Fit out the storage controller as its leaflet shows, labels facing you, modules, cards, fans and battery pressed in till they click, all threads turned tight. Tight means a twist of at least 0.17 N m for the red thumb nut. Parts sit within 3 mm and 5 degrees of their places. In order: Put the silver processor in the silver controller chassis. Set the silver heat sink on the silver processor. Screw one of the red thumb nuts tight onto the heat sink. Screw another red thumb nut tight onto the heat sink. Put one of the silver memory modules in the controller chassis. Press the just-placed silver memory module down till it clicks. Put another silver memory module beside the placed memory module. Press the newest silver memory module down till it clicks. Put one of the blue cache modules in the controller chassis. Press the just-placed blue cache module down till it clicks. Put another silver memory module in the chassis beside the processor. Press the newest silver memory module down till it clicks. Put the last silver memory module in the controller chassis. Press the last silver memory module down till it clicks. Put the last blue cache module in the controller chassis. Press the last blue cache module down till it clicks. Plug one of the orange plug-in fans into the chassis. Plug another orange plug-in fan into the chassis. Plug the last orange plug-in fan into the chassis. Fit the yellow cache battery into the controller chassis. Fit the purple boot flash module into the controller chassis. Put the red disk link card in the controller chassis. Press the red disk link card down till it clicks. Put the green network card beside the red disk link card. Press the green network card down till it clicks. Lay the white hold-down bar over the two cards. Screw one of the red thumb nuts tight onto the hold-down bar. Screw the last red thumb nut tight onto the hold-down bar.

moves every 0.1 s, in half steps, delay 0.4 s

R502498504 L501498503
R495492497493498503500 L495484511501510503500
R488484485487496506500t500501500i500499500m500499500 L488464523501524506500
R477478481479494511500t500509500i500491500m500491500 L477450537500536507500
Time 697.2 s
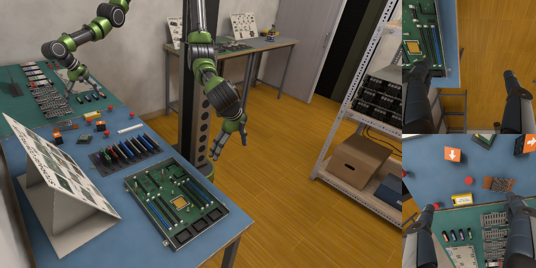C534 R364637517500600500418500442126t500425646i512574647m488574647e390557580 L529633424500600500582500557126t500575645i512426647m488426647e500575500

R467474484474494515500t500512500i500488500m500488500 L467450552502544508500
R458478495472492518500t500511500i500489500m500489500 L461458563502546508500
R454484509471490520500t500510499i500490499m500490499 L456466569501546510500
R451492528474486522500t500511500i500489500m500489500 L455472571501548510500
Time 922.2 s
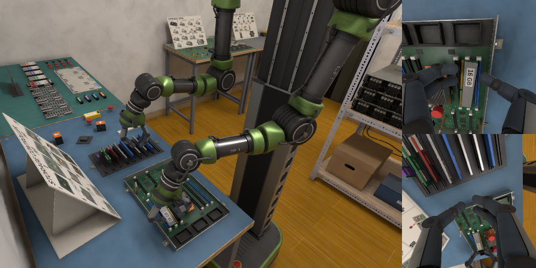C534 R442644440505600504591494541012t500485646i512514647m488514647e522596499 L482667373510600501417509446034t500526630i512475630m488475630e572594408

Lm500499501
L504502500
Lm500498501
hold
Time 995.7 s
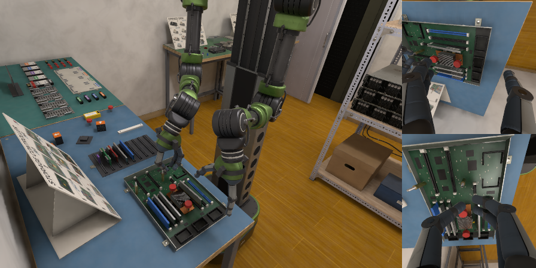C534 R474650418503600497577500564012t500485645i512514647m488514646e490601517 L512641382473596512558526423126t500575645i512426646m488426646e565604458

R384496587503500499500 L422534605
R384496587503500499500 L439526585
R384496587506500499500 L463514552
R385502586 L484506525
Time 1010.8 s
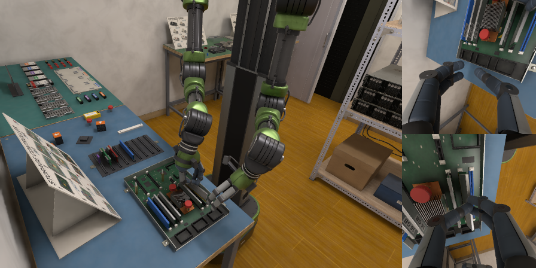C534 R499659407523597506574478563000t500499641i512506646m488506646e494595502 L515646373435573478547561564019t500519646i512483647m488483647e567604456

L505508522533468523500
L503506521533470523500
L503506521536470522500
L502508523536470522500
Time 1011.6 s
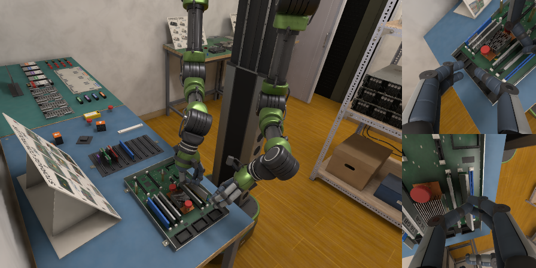C534 R499659407523597506574478563000t500499641i512506646m488506646e494595502 L515648379426562476503540592019t500519646i512483647m488483647e569605461

L501500506505496503500
hold
L501498503
hold
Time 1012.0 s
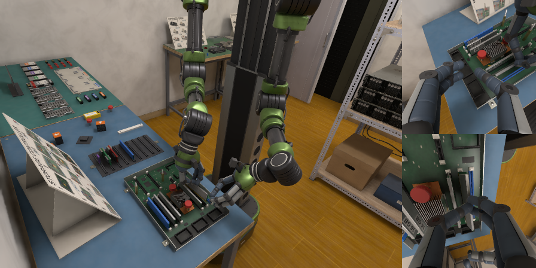C534 R499659407523597506574478563000t500499641i512506646m488506646e494595502 L516649381423559476488523597019t500519646i512483647m488483647e570605463

hold
hold
L498498503
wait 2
L500498504
hold
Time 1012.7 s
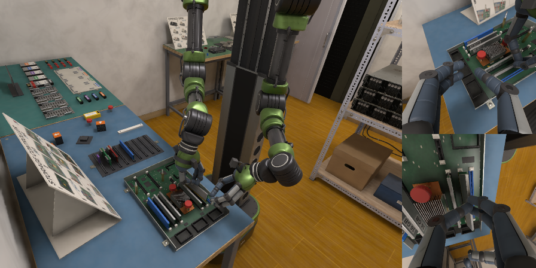C534 R499659407523597506574478563000t500499641i512506646m488506646e494595502 L515649382422559476486521597019t500519646i512483647m488483647e570605464

hold
L502500508513492506500
L501502513525484509500
L502504515536478513500
L503506518541476514500
L503506518543476511500
L502504515545478507500
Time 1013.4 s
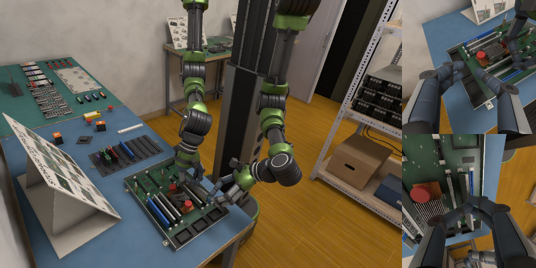C534 R499659407523597506574478563000t500499641i512506646m488506646e494595502 L515649382422558477484518597019t500519646i512483647m488483647e570605464

L500504514545478504500
L500502512547480501500
L500502512546480498500
L500502512547482497500
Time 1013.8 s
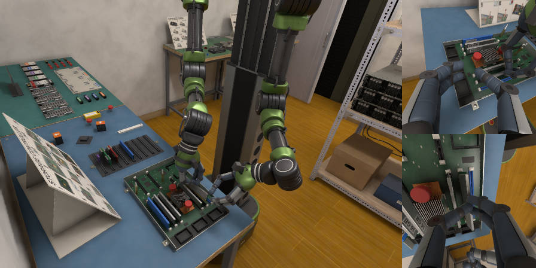C534 R499659407523597506574478563000t500499641i512506646m488506646e494595502 L516650384421558479471495596019t500519646i512483647m488483647e570605464

L501502510546480494500
L501502510545480493500
L499502509546480491500
L499502509546480491500
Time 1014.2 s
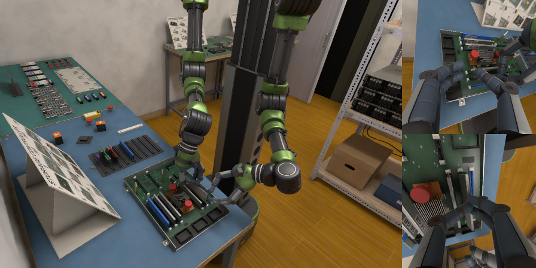C534 R499659407523597506574478563000t500499641i512506646m488506646e494595502 L516651386423562486460470587019t500519646i512483647m488483647e570605464

L499500509546480491500
L499500509544478490500
L497502508544478490500
L497502508542476489500
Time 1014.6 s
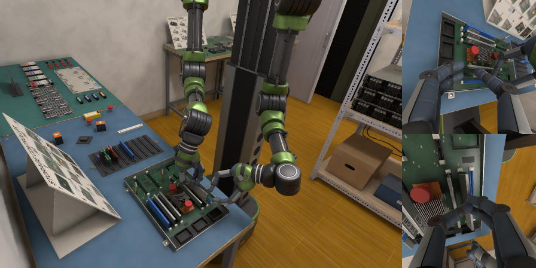C534 R499659407523597506574478563000t500499641i512506646m488506646e494595502 L516652388426567494450451572019t500519646i512483647m488483647e570605463

L497502508542476489500
L497502508542476489500
L497502508542474489500
L497504508541474488500
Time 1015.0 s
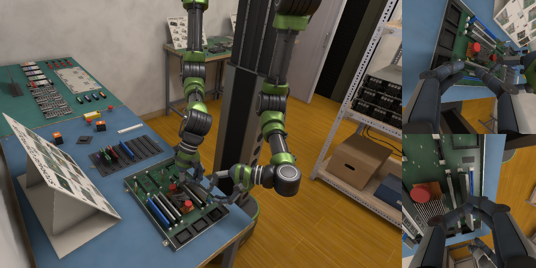C534 R499659407523597506574478563000t500499641i512506646m488506646e494595502 L516653389430571503440439551019t500519646i512483647m488483647e570605462

L497504508541474488500
L497504508539474487500
L496502507540474485500
L496502507540472485500
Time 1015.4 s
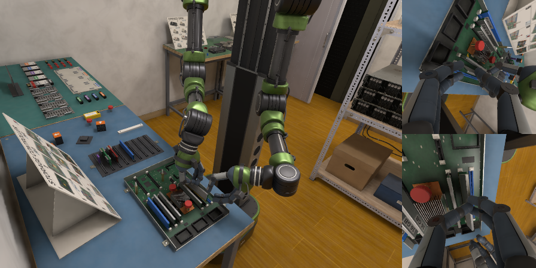C534 R499659407523597506574478563000t500499641i512506646m488506646e494595502 L515653390434574512430433526019t500519646i512483647m488483647e570605463

L497502505538472484500
L497504508538472484500
L497504508538472484500
L496504507538470484500
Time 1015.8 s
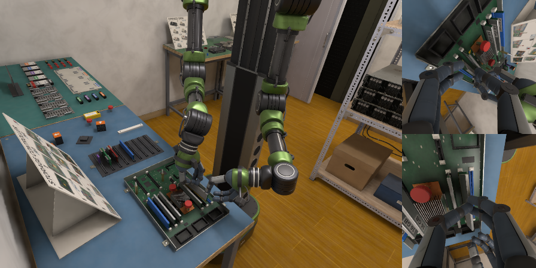C534 R499659407523597506574478563000t500499641i512506646m488506646e494595502 L515654391437575519423436500019t500519646i512483647m488483647e570605464

L496504507537470483500
L496504507535470482500
L496504507535468482500
L498504506534470484500
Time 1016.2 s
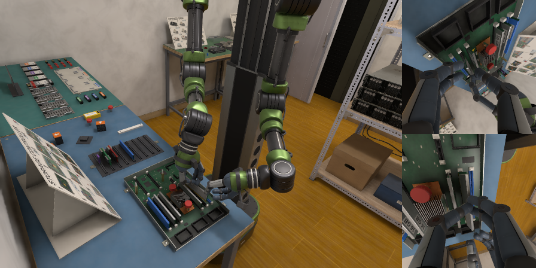C534 R499659407523597506574478563000t500499641i512506646m488506646e494595502 L514655392440575527420445474019t500519646i512483647m488483647e570605465

L498502506524478489500
hold
hold
L499498502501498498500
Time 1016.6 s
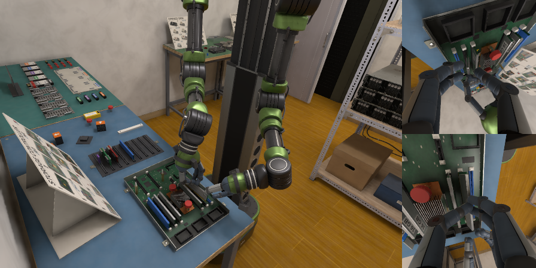C534 R499659407523597506574478563000t500499641i512506646m488506646e494595502 L514656392442575532422461451019t500519646i512483647m488483647e570605467

hold
hold
hold
L497504505497500501500t500499500
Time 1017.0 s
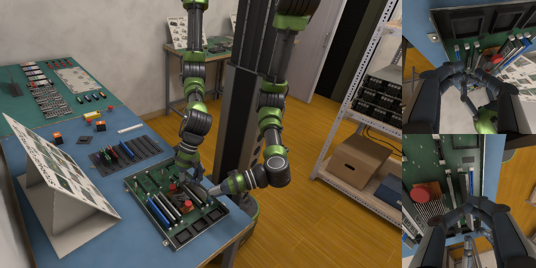C534 R499659407523597506574478563000t500499641i512506646m488506646e494595502 L514656393442574534425468442019t500519646i512483647m488483647e570605468

L495510508496502502500
L490518512
L484522514
L484522514
L485518512
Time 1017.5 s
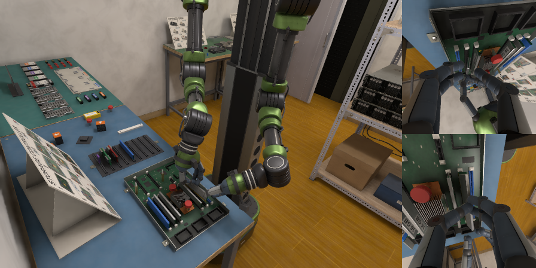C534 R499659407523597506574478563000t500499641i512506646m488506646e494595502 L513657393442575533425468442019t500519646i512483647m488483647e570605468

L489512510
L491508506
hold
hold
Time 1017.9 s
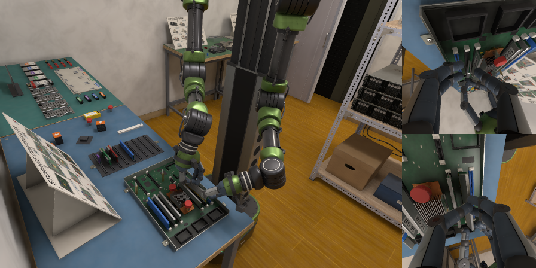C534 R499659407523597506574478563000t500499641i512506646m488506646e494595502 L511660394442574533425467443018t500518646i512483647m488483647e570605469

hold
Lt500495500i500504500m500504500
Lt500494500i500505500m500505500
Lt500494500i500505500m500505500
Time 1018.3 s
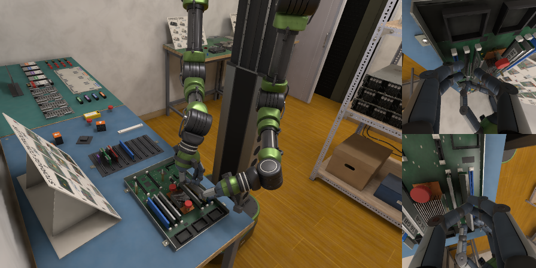C534 R499659407523597506574478563000t500499641i512506646m488506646e494595502 L510662395442574533425467443018t500518646i512483647m488483647e571605469

Lt500494500i500505500m500505500
Lt500494500i500505500m500505500
Lt500494500i500505500m500505500
Lt500499500i500505500m500503500
Lt500493497i500504498m500505498
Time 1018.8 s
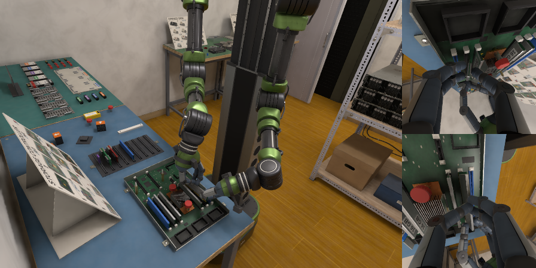C534 R499659407523597506574478563000t500499641i512506646m488506646e494595502 L510662395442574533425467443008t500512646i512487647m488487647e571605469

Lt500487493i500509495m500509495
Lt500482490i500512494m500513494
hold
Lt500484492
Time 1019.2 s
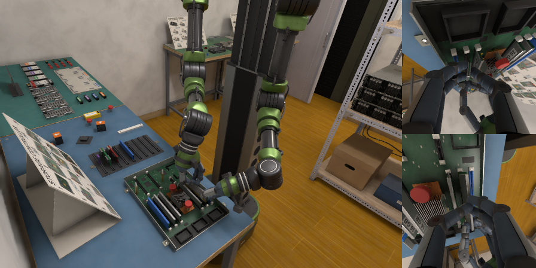C534 R499659407523597506574478563000t500499641i512506646m488506646e494595502 L510662395442574533425467443003t500510647i512490648m488490647e571605469

hold
Rt500515490i500483490m500484491
R501496503t500503498i500493496m500494496
Rt500489503i500505500m500505500
